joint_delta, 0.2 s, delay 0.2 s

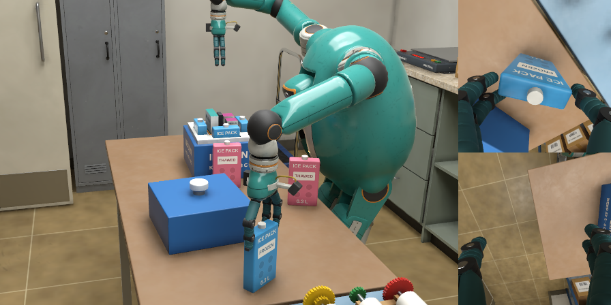R joints 87 102 -58 111 110 -99 -56, 371 -400 1096, 0 0 -100, 0 100 0, 126, tips 0 -75 146, 12 74 147, -12 74 147. L joints 72 96 -84 59 -66 75 32, 391 683 929, 1 -1 -100, 57 82 0, 91, tips 0 58 146, 12 -56 147, -12 -45 147. Torso joints 472. Base. Camera 597 1744 1504, -12 -93 -34, -99 12 1

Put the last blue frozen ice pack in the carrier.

L500500500500500500500517t500505499i500493499m500481500 B500500500
